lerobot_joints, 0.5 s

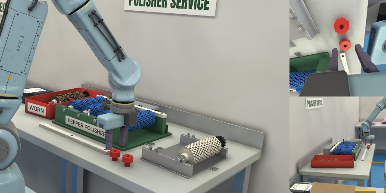R joints 26 9 2 133 -12 44 56, 365 -138 44, 1 0 -100, -100 3 -1, 41. Torso joints 428. Camera -361 -811 404, 75 62 -22, 65 -76 7
{"j1.pos": 26.0, "j2.pos": 9.1, "j3.pos": 1.8, "j4.pos": 132.5, "j5.pos": -11.9, "j6.pos": 44.0, "j7.pos": 56.4, "grip.pos": 56, "t1.pos": 427.9}

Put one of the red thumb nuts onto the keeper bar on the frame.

{"j1.pos": 25.8, "j2.pos": 12.0, "j3.pos": 1.4, "j4.pos": 135.0, "j5.pos": -10.2, "j6.pos": 37.7, "j7.pos": 58.7, "grip.pos": 56, "t1.pos": 427.9}
